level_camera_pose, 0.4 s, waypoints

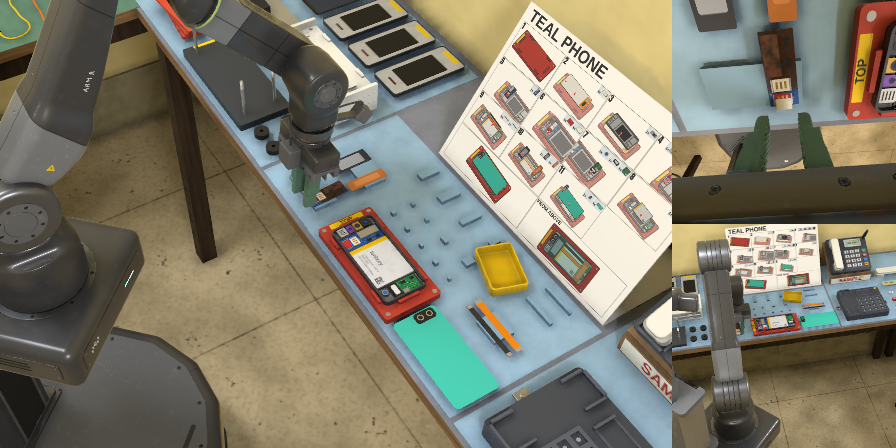R -50 1052 969, -10 99 -7, 52 0 -86, 26. Base. Camera 1087, 0 76 65, 100 0 0
R487763492490599493552500414026 B500500500

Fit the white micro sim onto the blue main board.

R487763492489599492555500416026
